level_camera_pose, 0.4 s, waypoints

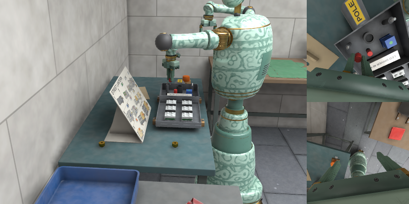R 418 483 2474, -1 100 0, 91 1 42, 110. L 108 645 1915, 1 100 1, 64 0 -77, 20. Base. Camera 792, 0 39 92, 100 0 0
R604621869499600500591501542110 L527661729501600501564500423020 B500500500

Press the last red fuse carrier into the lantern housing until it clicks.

L523669720500600500564500423000
